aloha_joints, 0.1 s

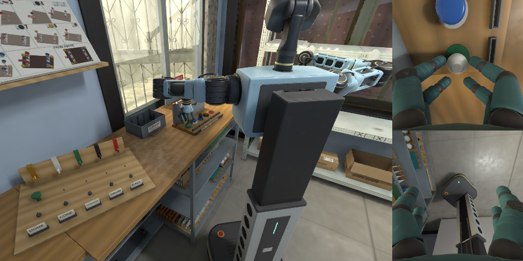R joints 121 84 -110 132 -80 96 1, 347 -301 271, 0 0 -100, -68 -73 0, 112, tips 19 -66 131, 19 66 131, -19 66 131, -19 -66 131. L joints 78 52 -99 83 -96 71 -110, 515 302 65, 0 0 -100, -79 -61 -1, 32, tips 19 24 131, 19 -24 130, -19 -18 129, -19 18 128. Torso joints 826. Base. Camera -593 416 676, 84 -13 -52, -16 -99 0
[1.354, 0.901, -1.722, 1.449, -1.677, 1.234, -1.911, 0.29, 0.019, 0.024, 0.131, 0.019, -0.024, 0.130, -0.019, -0.018, 0.129, -0.019, 0.018, 0.128, 2.120, 1.471, -1.922, 2.307, -1.399, 1.678, 0.019, 1.00, 0.019, -0.066, 0.131, 0.019, 0.066, 0.131, -0.019, 0.066, 0.131, -0.019, -0.066, 0.131, 0.826, 0.000, 0.000, 0.000]

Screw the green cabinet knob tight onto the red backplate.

[1.335, 0.906, -1.696, 1.474, -1.693, 1.247, -1.289, 0.30, 0.019, 0.025, 0.132, 0.019, -0.025, 0.131, -0.019, -0.024, 0.131, -0.019, 0.024, 0.131, 2.119, 1.470, -1.922, 2.305, -1.400, 1.678, 0.018, 1.00, 0.019, -0.066, 0.131, 0.019, 0.066, 0.131, -0.019, 0.066, 0.131, -0.019, -0.066, 0.131, 0.826, 0.000, 0.000, 0.000]
